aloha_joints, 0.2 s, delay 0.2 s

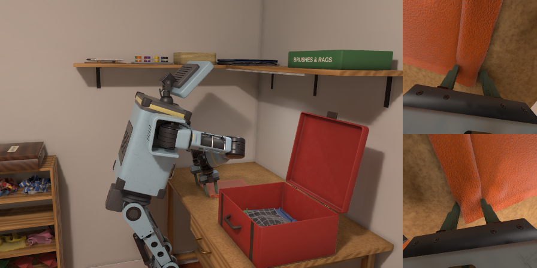R joints 98 4 -117 107 -120 72 24, 338 24 20, 19 -1 -98, 98 -1 19, 48. L joints 92 49 -115 130 45 -70 2, 331 204 20, 17 -1 -98, -98 0 -17, 50. Torso joints 468. Base. Camera -250 -1782 767, 27 94 -21, 96 -27 2
[1.600, 0.864, -2.002, 2.262, 0.787, -1.218, 0.039, 0.45, 1.708, 0.061, -2.043, 1.861, -2.093, 1.259, 0.420, 0.44, 0.468, 0.000, 0.000, 0.000]

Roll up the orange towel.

[1.616, 0.864, -2.027, 2.276, 0.751, -1.212, 0.068, 0.38, 1.726, 0.050, -2.063, 1.879, -2.122, 1.260, 0.461, 0.37, 0.467, 0.000, 0.000, 0.000]
